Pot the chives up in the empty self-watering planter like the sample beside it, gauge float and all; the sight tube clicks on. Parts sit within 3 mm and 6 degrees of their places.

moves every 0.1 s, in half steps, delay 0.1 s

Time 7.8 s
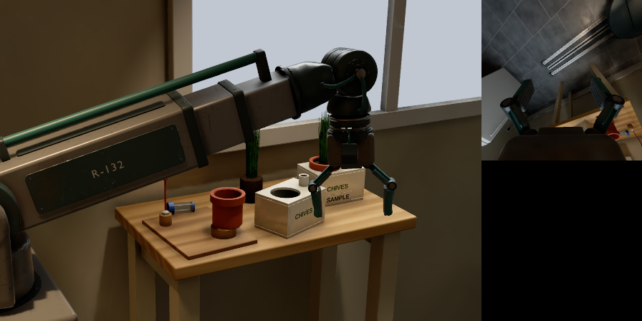C519 R545624541508599490401509511096e517575539

hold
R495502511499494499500
R486506529494484494500
R471512556491468489500
R459518580487454485500
R448522600485444480500
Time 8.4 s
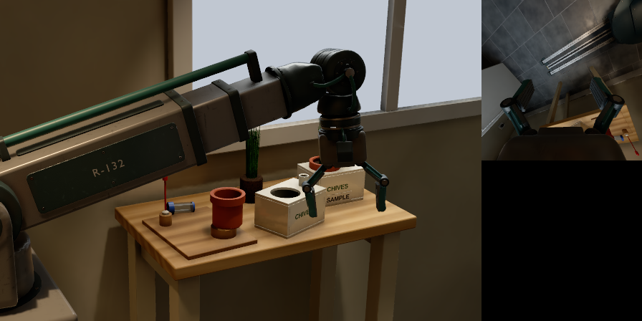C519 R542625546513598488401513500096e514576543

R445524611483438478500
R443524617483436478500
R441526618481434479500
R441526618481434479500
R441526618483434478500
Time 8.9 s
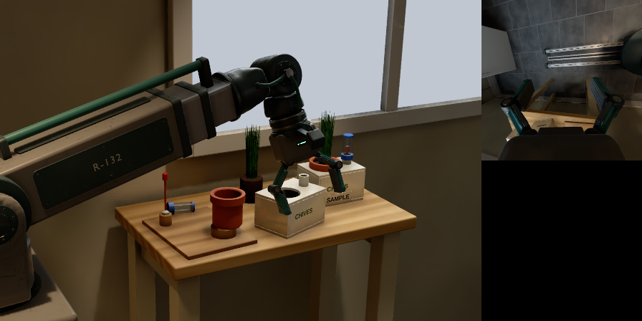C519 R531630570533593486414524455096e494582561

R441524618483434478500
R440524620483434478500
R440524620483434478500
R440526620483434478500
R440526620483434478500
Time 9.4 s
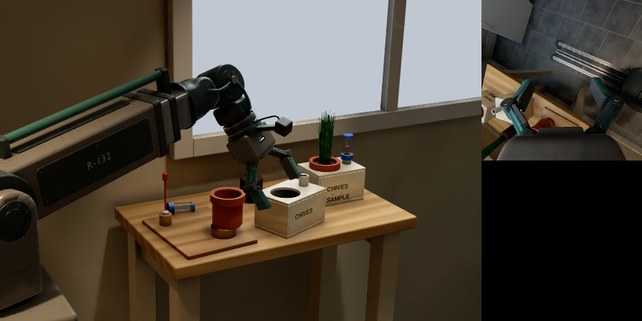C519 R518636594553585495449527418096e474591577

R440526620483434478500
R439526621483434478500
R439524621483434478500
R439524621481434479500
R439524621481434479500
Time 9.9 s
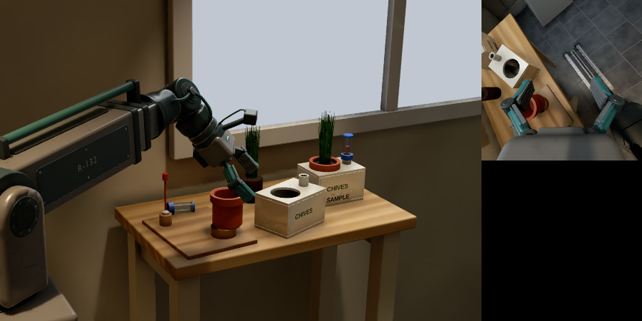C519 R506641620565575512497519402096e458599590

R440526617481436479500
R441524613484438479500
R449522599487446482500
R459516580488456486500
R473512551491470492500
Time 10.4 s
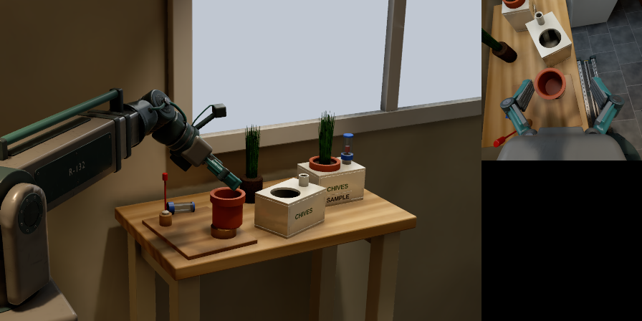C519 R494646643566568532541503409096e447607601

R485506527
hold
hold
hold
R511524505
R520546511501500501494
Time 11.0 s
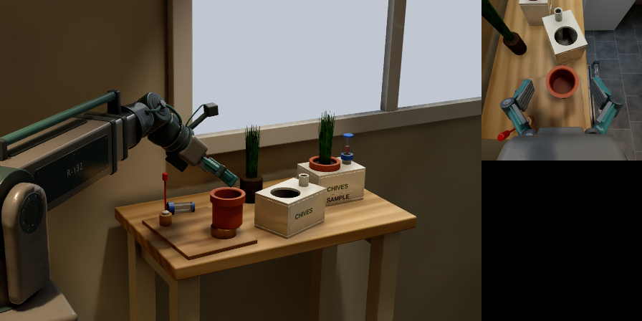C519 R491647648564567536550500413096e446609604

R526560514
R521558512
R513540507
hold
hold
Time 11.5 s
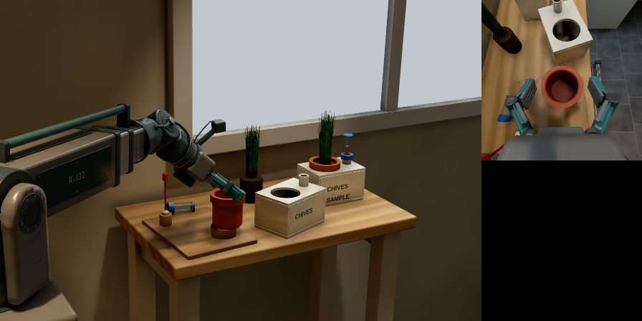C519 R495657650564567537550500413090e449617606

R500502500500500500481
R500500500
hold
hold
hold
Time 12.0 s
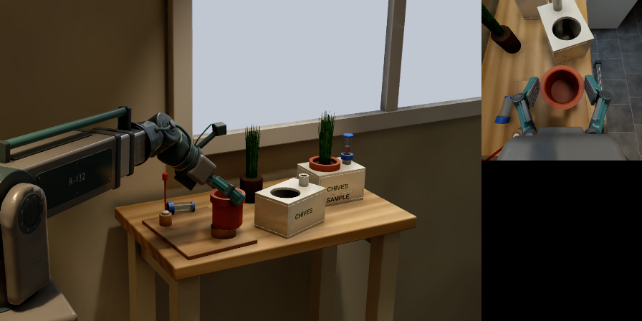C519 R495658650564567537550500413076e449617606

hold
hold
hold
R500478500
R501452501
R513426507
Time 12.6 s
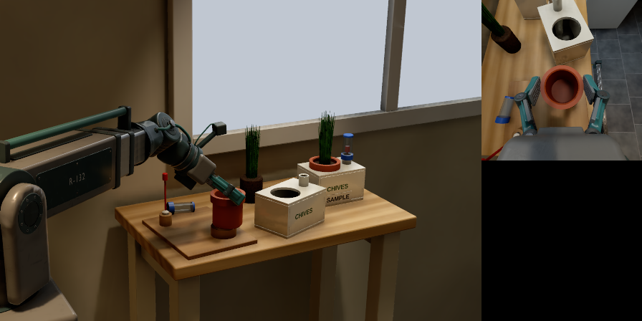C519 R495657650564567537550500413074e449617606

R526412514
R547406523
R564406531500502500500
R580414538501508499500
R591426541501514499500
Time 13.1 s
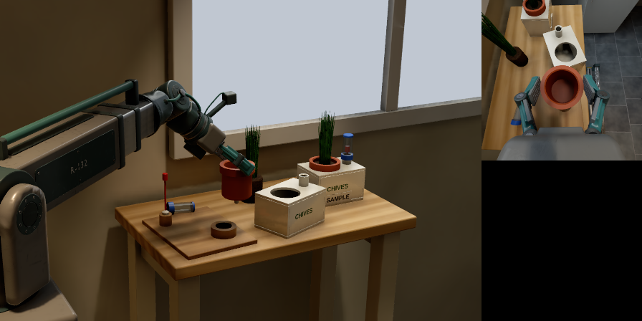C519 R502640653564567537549501413074e455602609

R600454543500516497500
R603484543499514499500
R593508539
R573520531
R546516519
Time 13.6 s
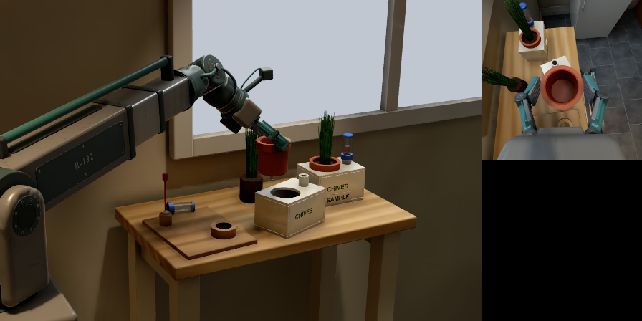C519 R521631662567567531542500409074e471595622

hold
hold
hold
hold
R500520500
R500538500
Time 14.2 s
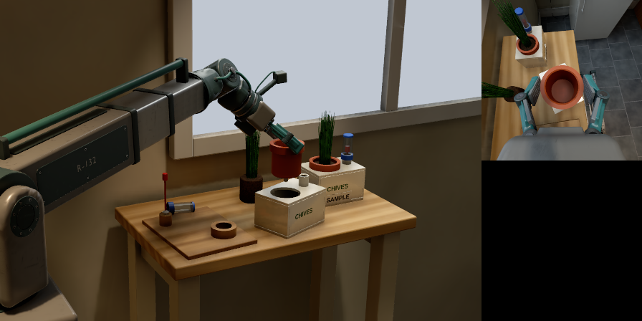C519 R527633664568567530541500409074e476597625

R500554500
R501556499
R500548497
R500540497
R500540500
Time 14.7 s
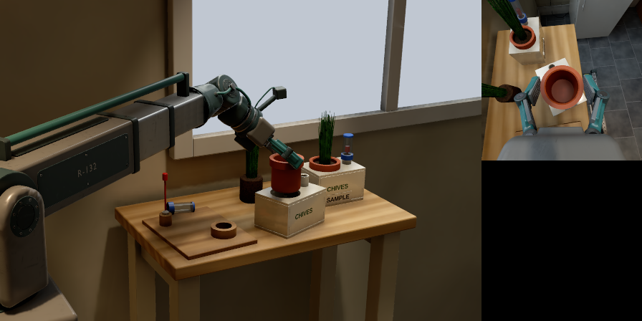C519 R527643664568567530541500409074e476605625

R500548500
R499558501
R499564501
R497556500
R500540500
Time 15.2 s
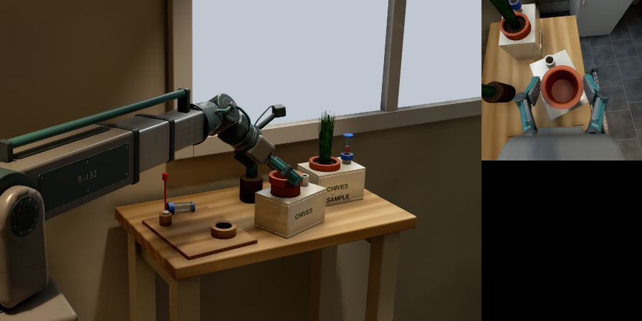C519 R527653664568567530541500409074e476614625

R500522500
hold
hold
R500502500500500500506
hold
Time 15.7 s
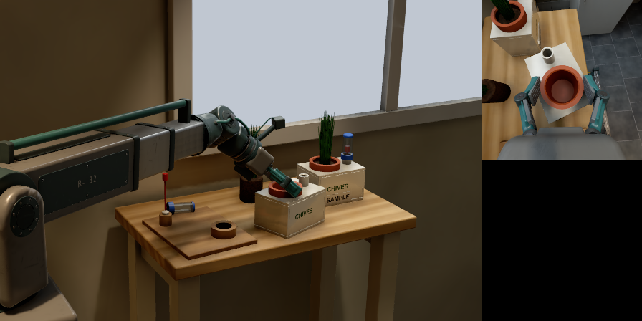C519 R527658664568567531541500409074e476618625

hold
R500502500
hold
hold
R499474499
R493450499500498500494
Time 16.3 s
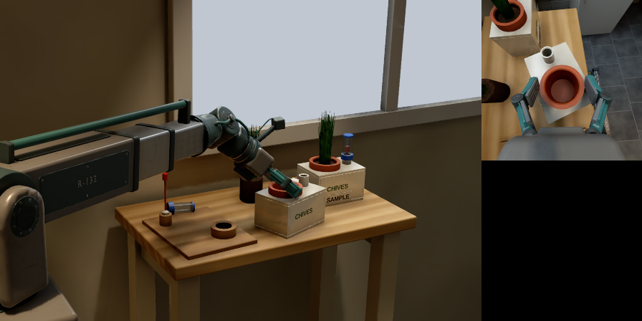C519 R527658664568567531541500409080e476619625

R466436498500490500500
R433438494500480500488
R402454492500476500500
R381468488500476500489
R372480488500478500500
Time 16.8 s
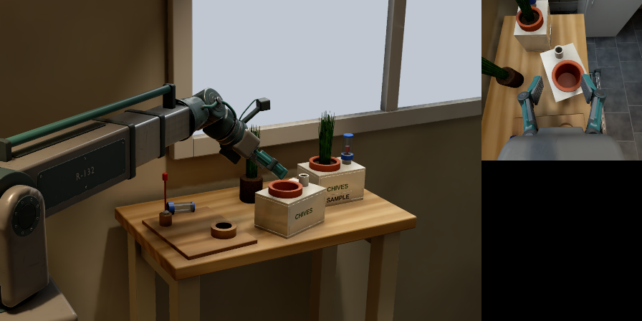C519 R516647663564567537550500413067e470609621

R370484488500478500493
R368486487500480500500
R368486487500480500493
R367486488499480501500
R367486488499480501493
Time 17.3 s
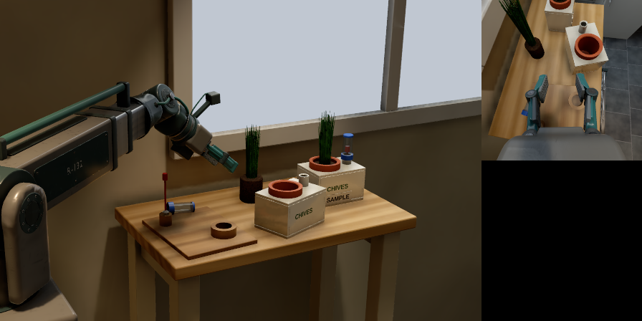C519 R491644661559567545561500421051e449606612

R368488487500480503500
R372488488501480501496
R391490489501482501500
R414490492500486500500
R446494495
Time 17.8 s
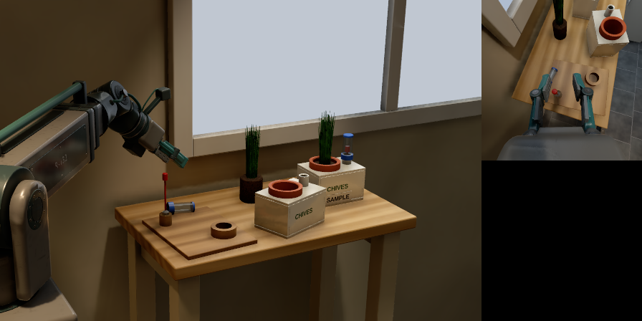C519 R463641658551567554572500431040e430604604

hold
hold
hold
hold
R504522504
R509544506500498503486
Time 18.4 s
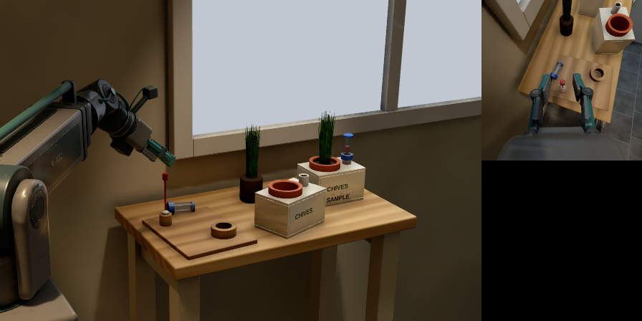C519 R458641658550567555574500433040e425603602

R510556510
R510552510
R507536507
hold
hold
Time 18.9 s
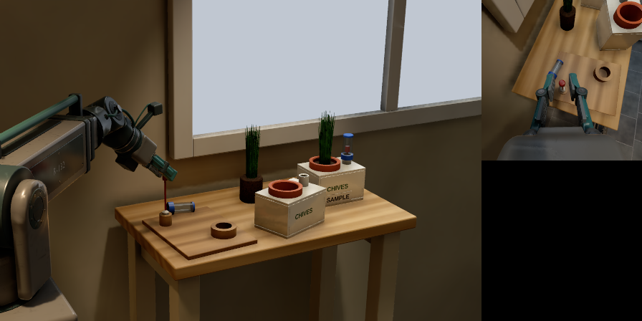C519 R460650659549568555575501433026e427610603

R500500500500500500483
hold
hold
hold
hold
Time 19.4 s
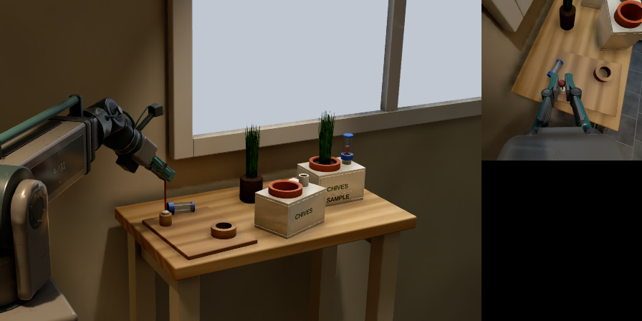C519 R460650659549568555575501433011e427611603

R500500500500500500497
hold
hold
R500474500
R503448500
R523428505500504500500
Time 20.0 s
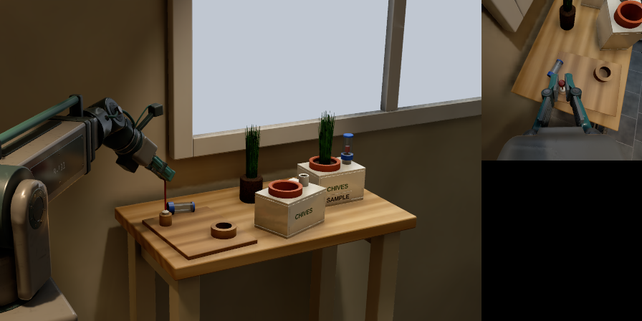C519 R460650659549568555575501433011e427610603

R550424509500508500500
R582432518500512500500
R608442523500516500500
R624450525499518499500
R628454526499520499500
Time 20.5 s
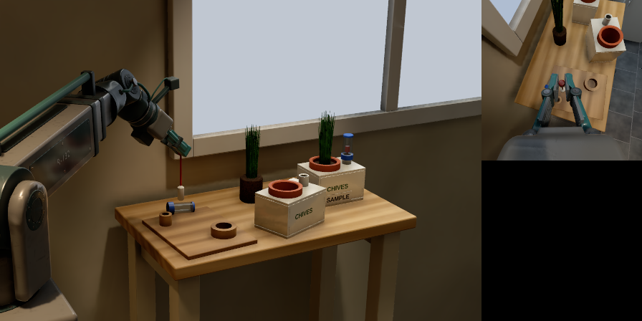C519 R468636661551568553572501430011e435599608

R631454526499520499500
R631454526500520500500
R631454526500520500500
R629454525500520500500
R631458526500520500500
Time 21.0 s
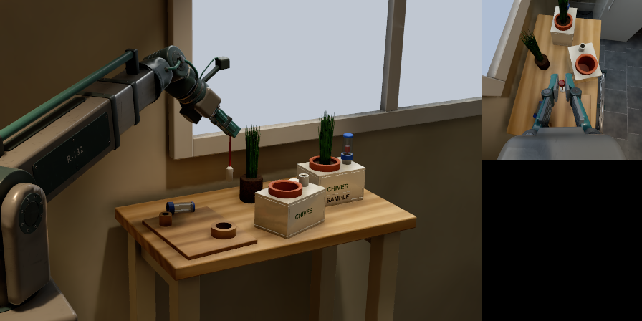C519 R495627667557568545561500421011e455590619

R631462526500518500500
R633474529500516500500
R631486529499512499500
R614496526
R591504521
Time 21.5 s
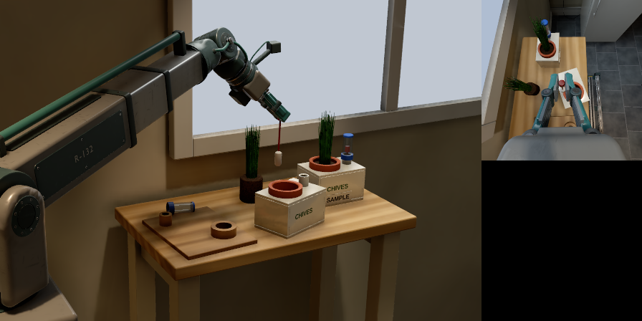C519 R525619673562569537550500413011e478584631

R557504513
hold
hold
hold
hold
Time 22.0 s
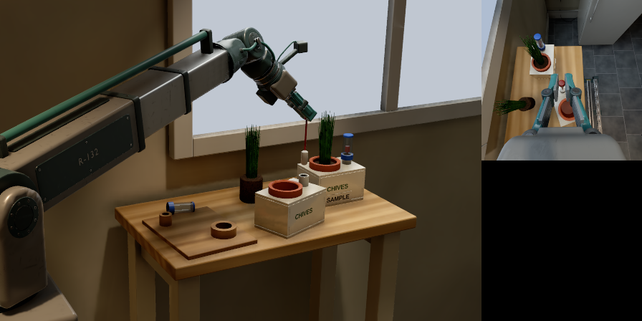C519 R537619676563569535549500413011e488584635

R500518500
R500534500
R500542500
R500538500
R500538500
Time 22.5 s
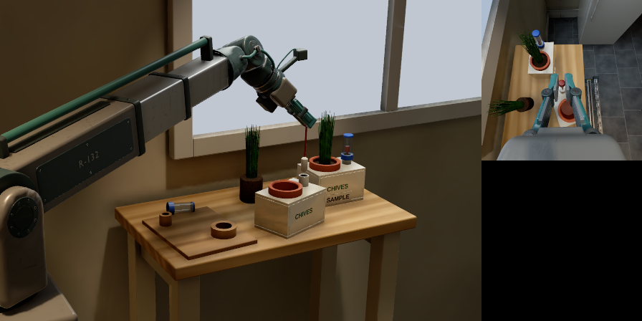C519 R537623676563569535549500413011e488588634

R500542500
R500554500
R500566500
R500576500
R500578500
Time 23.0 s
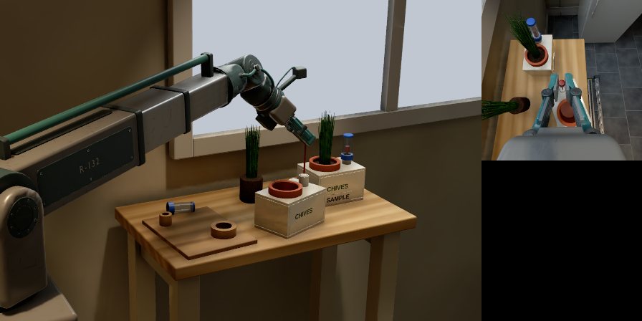C519 R537635676564569535549500413011e488596634

R499576499
R499570499
R499556499
R500540500
R500522500
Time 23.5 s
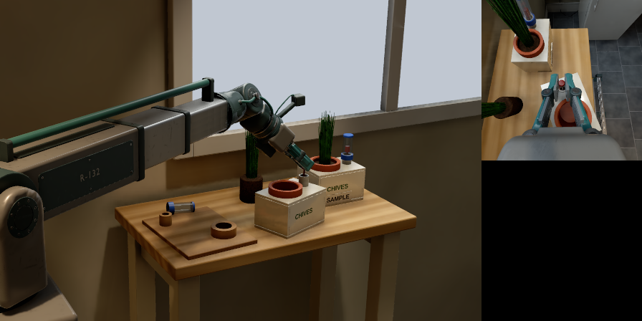C519 R537648676564569535549500413011e488609634

hold
hold
R500502500500500500515
hold
hold
hold
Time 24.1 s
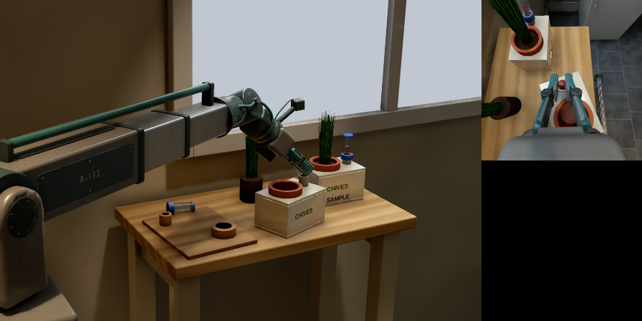C519 R537651676564568536549500413012e488612634

hold
hold
hold
hold
hold
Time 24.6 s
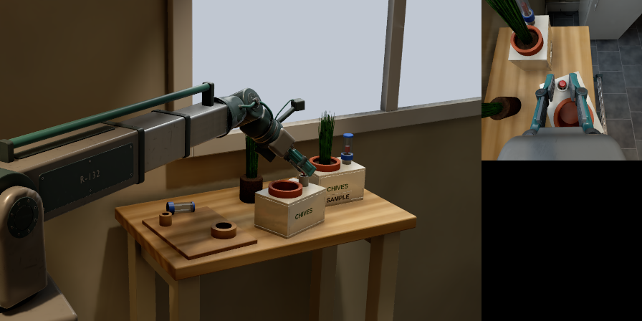C519 R537651676564568535549500413026e488612634

hold
R490478496500500503500
R477460492499500507503
R455456490491502524503
R435470493482504544500
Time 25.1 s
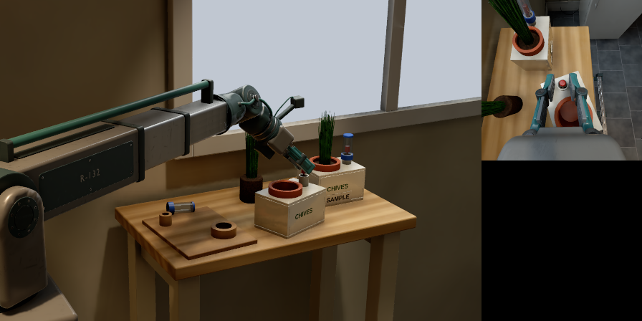C519 R536649675563569535549500413026e487609634

R412496499476504563500
R397516503472504573503
R384534505470504577500
R374544507469504578505
R370550508469504578500
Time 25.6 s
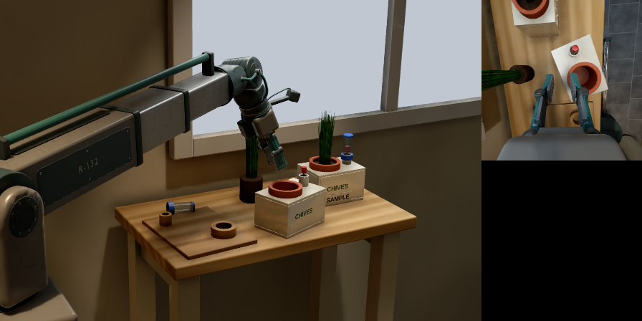C519 R519647675530593521545506411029e489596641

R369552507469504578507
R369550507469504578500
R370548505469504578508
R374546507470504574500
R386542506472504570500
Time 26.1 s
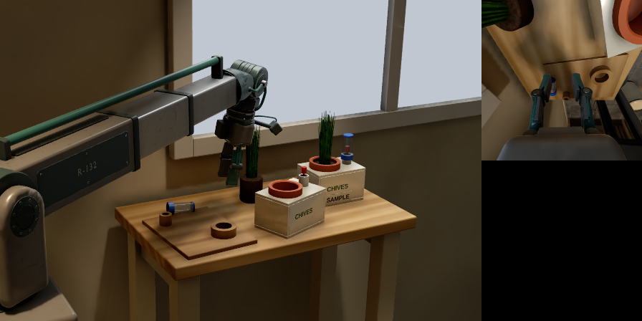C519 R492658676477597500538509408037e492603654

R407534505478504557500
R431526503482502544500
R459516502491502527500
R479508502
hold
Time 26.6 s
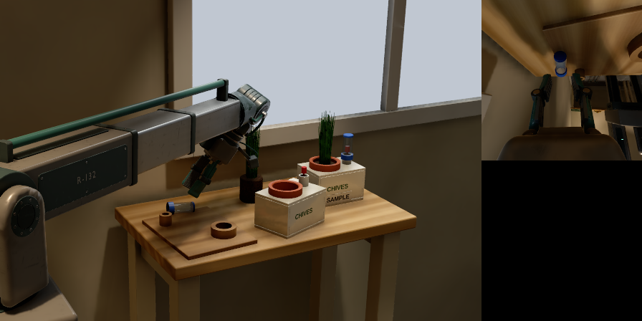C519 R474664677442581487533509406037e494617662

R497502500499500501500
hold
hold
R493524499
R483546497500500500496
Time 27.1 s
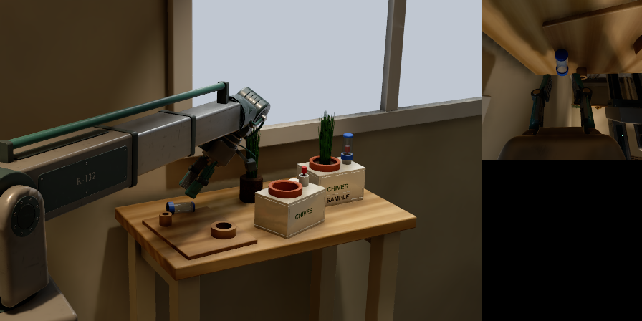C519 R473665677441579487533509406037e494618663

R477560498
R479554496
R486536497
hold
R497506500
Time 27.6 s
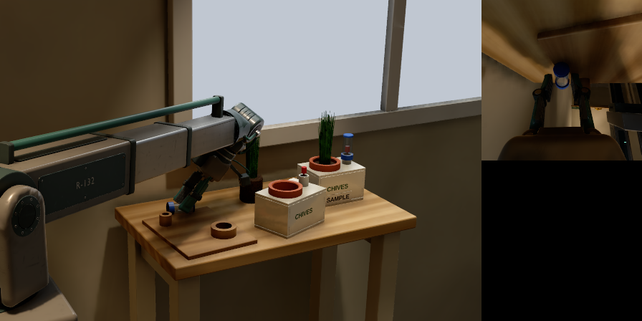C519 R469674676441579487533509406033e491627662

R499502499500500500482
hold
R500500500
hold
hold
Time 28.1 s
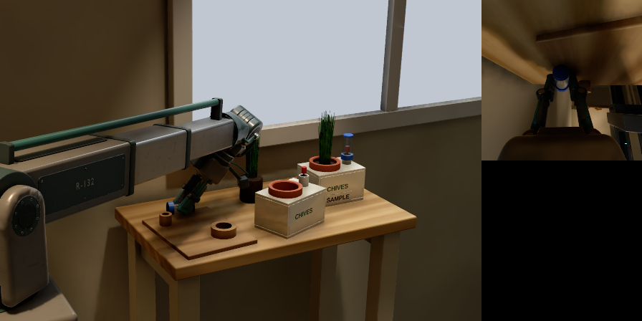C519 R469675676441579487533509406024e491627662

hold
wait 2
R507474498501500496500
R520448497504500490500
R551428496512498470500
R582426496520498450500
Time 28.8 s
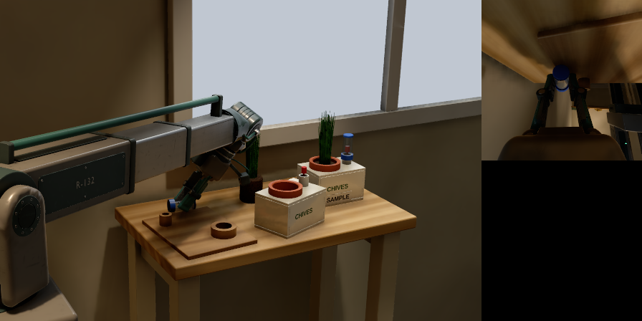C519 R470672676442581487533509406024e491624661

R607426495527496432500
R619426495530496423500
R626424496532496417500
R629422496532496417500
R629422496534496416500
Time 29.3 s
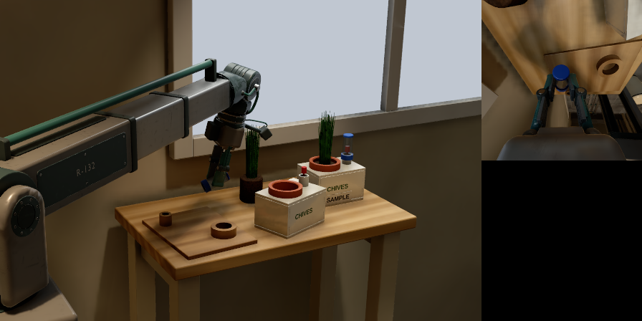C519 R490656675482598503539509408024e488601652

R629420496534496416500
R629424496534496416500
R627426498534496416500
R623444499532496417500
R613462501531496422500
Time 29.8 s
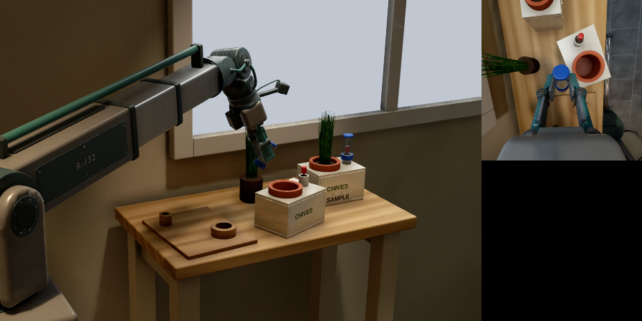C519 R517641674539589526545506411024e483593638

R592482503526496433500
R568494504520496450500
R540502505514496469500
R520502502507498484500
hold
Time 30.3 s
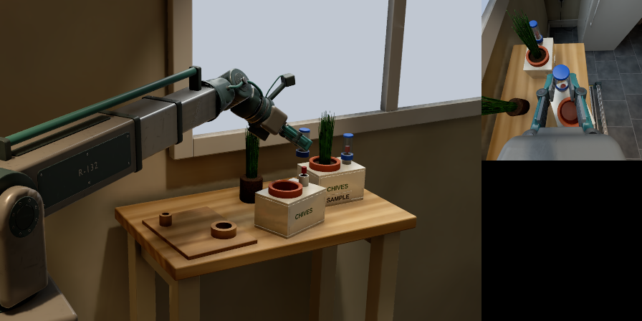C519 R535636675571559540549500413024e482603630

R500500500
hold
hold
hold
R500518500
R499534499
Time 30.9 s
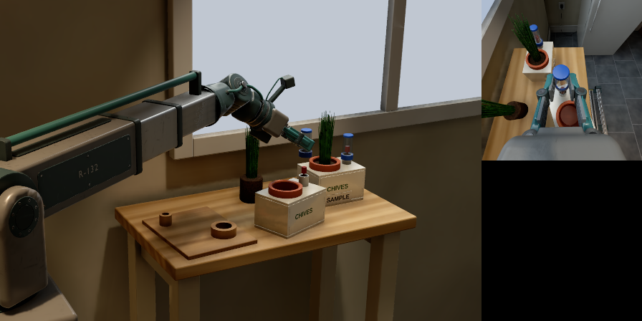C519 R536636675572556541549500413024e482605630

R499548499
R499552499
R499550499
R499544499
R500538500
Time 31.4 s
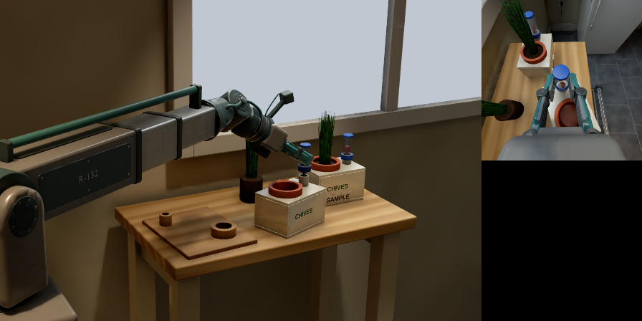C519 R536646674572556541549500413024e482612630

R500530500
R500526500
R500524500
R500522500
R500528500
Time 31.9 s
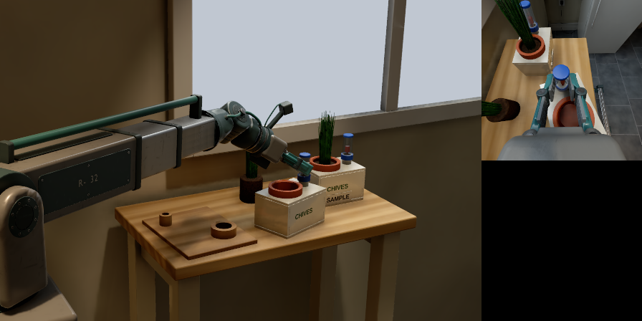C519 R536650674572556541549500413024e482617630

R500528500
hold
hold
R501516501
R501506501
R501500501
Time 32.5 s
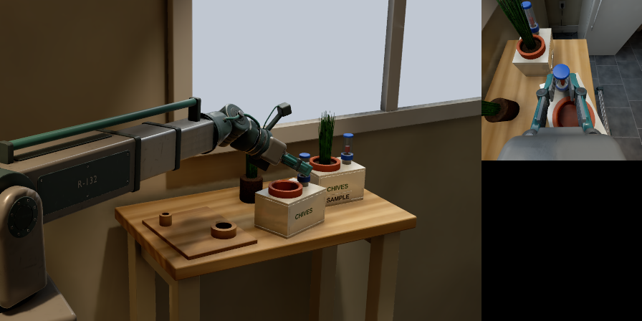C519 R536651674573554542550500413024e481619630

R501498501
R501496501
hold
hold
R500496500500500500516
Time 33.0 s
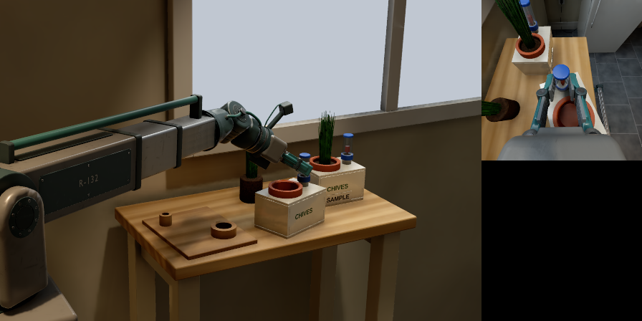C519 R536651674572556540549500413024e482617630

hold
hold
hold
hold
hold
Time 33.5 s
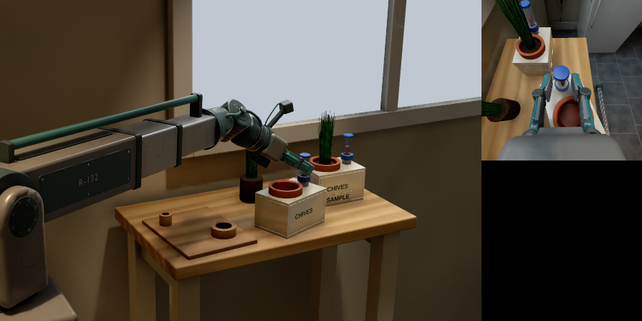C519 R536650674572556540549500413040e482617630

R500502500
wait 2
R486486492
R469470484500500500503
R445460483499498501500
R429464493499494501509
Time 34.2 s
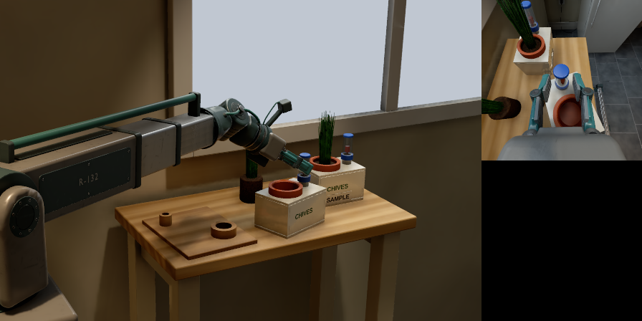C519 R534648674572556540549500413040e480615629

R418484521497488506500
R410504550496482507506
R407522571494480509500
R405528581494478509505
R410532585496482507500
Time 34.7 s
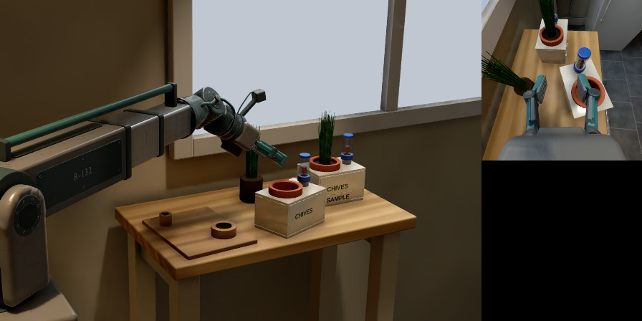C519 R517646679566560545556500417055e468611630

R417532586496486504500
R431528578497490503500
R449522565
R470512540
hold
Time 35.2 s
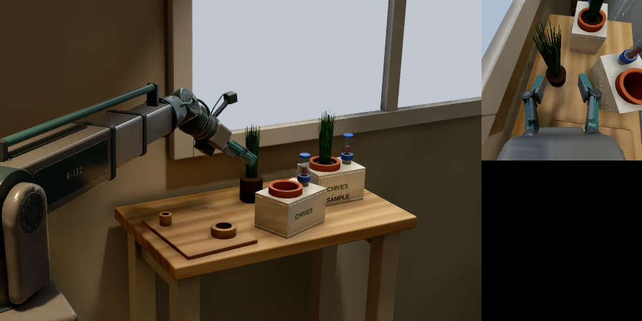C519 R501652695560563549564499423059e458615644

hold
hold
hold
R514512508
R527524518501500501496
